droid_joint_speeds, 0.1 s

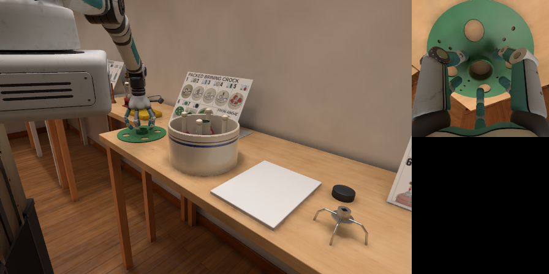R joints -72 82 45 0 53 -137, 277 669 901, 1 -1 -100, -87 -49 0, 79, tips 0 -47 147, 45 -15 147, 28 39 147, -28 38 147, -45 -15 147. Torso joints 891. Base. Camera 170 -446 1269, 34 87 -36, 93 -36 2

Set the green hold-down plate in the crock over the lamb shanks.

[0.00, 0.13, -0.13, 0.00, 0.00, 0.00, 0.63, 0.000, 0.033, 0.000, -0.032, 0.014, 0.000, -0.019, -0.030, 0.000, 0.019, -0.030, 0.000, 0.032, 0.010, 0.000, 0.000, 0.000, 0.000, 0.00]
